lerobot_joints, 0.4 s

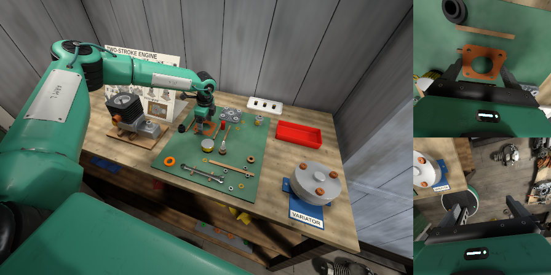R joints 150 83 -128 124 -72 104 -139, 397 -424 253, 0 0 -100, 0 -100 0, 110. L joints 101 38 -118 86 -80 69 134, 657 249 28, 0 0 -100, 100 -1 0, 91. Torso joints 577. Base. Head 22 46. Camera 129 29 548, 64 26 -73, 37 -93 0
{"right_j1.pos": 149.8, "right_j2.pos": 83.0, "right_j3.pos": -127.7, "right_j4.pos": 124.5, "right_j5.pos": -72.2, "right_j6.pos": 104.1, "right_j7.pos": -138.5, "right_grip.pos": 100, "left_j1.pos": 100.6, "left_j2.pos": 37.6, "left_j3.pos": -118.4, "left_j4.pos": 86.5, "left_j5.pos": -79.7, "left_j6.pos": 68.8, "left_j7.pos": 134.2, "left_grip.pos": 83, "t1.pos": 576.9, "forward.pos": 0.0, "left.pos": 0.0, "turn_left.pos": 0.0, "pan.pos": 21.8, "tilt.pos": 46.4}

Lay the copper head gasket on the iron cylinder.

{"right_j1.pos": 149.8, "right_j2.pos": 83.1, "right_j3.pos": -127.7, "right_j4.pos": 124.6, "right_j5.pos": -72.3, "right_j6.pos": 104.1, "right_j7.pos": -138.5, "right_grip.pos": 100, "left_j1.pos": 106.9, "left_j2.pos": 39.6, "left_j3.pos": -117.6, "left_j4.pos": 88.7, "left_j5.pos": -76.3, "left_j6.pos": 74.0, "left_j7.pos": 133.3, "left_grip.pos": 78, "t1.pos": 577.6, "forward.pos": -0.1, "left.pos": -0.1, "turn_left.pos": 0.0, "pan.pos": 21.7, "tilt.pos": 46.4}
